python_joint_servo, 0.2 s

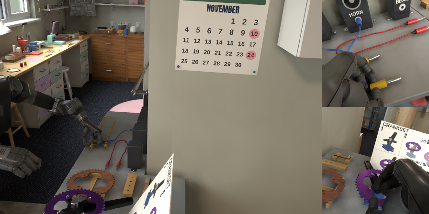R joints 106 103 -85 131 -99 44 -133, 424 -348 1022, 34 38 -86, 94 -13 31, 7, tips 17 31 106, 18 62 108, 6 44 74, -10 40 66, -22 39 60. L joints 39 50 -37 127 42 -72 67, 463 152 839, 3 -42 -91, -100 -7 0, 1, tips 17 -35 106, 19 -58 108, 6 -44 70, -10 -40 62, -21 -39 56. Torso joints 217. Base. Camera 873 -1157 1578, -6 93 -36, 100 8 4
right.servo_j([1.858, 1.789, -1.484, 2.282, -1.734, 0.774, -2.314])
right.gripper.move(0.007)
right.move_thumb(0.017, 0.031, 0.106)
right.move_index(0.018, 0.062, 0.108)
right.move_middle(0.006, 0.044, 0.074)
right.move_ring(-0.010, 0.040, 0.066)
right.move_little(-0.022, 0.039, 0.060)
left.servo_j([0.673, 0.872, -0.649, 2.209, 0.735, -1.258, 1.175])
left.gripper.move(0.001)
left.move_thumb(0.017, -0.035, 0.106)
left.move_index(0.019, -0.058, 0.108)
left.move_middle(0.006, -0.044, 0.070)
left.move_ring(-0.010, -0.040, 0.062)
left.move_little(-0.021, -0.039, 0.056)
torso.move(0.217)
base.move(0.000, 0.000, 0.000)

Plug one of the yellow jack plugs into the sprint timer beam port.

right.move_ring(-0.010, 0.040, 0.065)
right.move_little(-0.021, 0.039, 0.060)
left.servo_j([0.701, 0.875, -0.630, 2.218, 0.762, -1.302, 1.198])
left.gripper.move(0.000)
left.move_thumb(0.019, -0.053, 0.095)
left.move_index(0.022, -0.040, 0.097)
left.move_middle(0.006, -0.044, 0.067)
left.move_ring(-0.010, -0.040, 0.059)
left.move_little(-0.020, -0.039, 0.055)
